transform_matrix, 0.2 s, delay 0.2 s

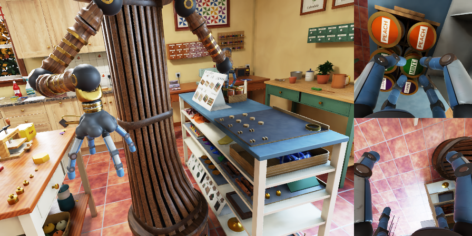R 376 -507 155, 0 0 -100, 0 100 0, 195, tips 0 -110 179, 109 0 179, 0 109 179, -109 0 179. L -48 837 133, -1 0 -100, 49 -87 0, 52, tips 0 36 179, 36 0 179, 0 -36 179, -36 0 179. Base. Camera 1030 -733 505, -71 62 -33, 68 73 -9
right matrix: -1.000 0.000 -0.002 0.376 0.000 1.000 0.001 -0.507 0.002 0.001 -1.000 0.155; gripper: 0.195; thumb: 0.000 -0.110 0.179; index: 0.109 0.000 0.179; middle: 0.000 0.109 0.179; ring: -0.109 0.000 0.179
left matrix: 0.873 0.488 -0.005 -0.048 0.488 -0.873 0.001 0.837 -0.004 -0.003 -1.000 0.133; gripper: 0.052; thumb: 0.000 0.036 0.179; index: 0.036 0.000 0.179; middle: 0.000 -0.036 0.179; ring: -0.036 0.000 0.179
base: 0.000 0.000 0.000

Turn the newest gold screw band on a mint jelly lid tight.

left matrix: 0.873 0.488 -0.005 -0.048 0.488 -0.873 0.001 0.836 -0.004 -0.004 -1.000 0.128; gripper: 0.070; thumb: 0.000 0.045 0.179; index: 0.044 0.000 0.179; middle: 0.000 -0.044 0.179; ring: -0.045 0.000 0.179
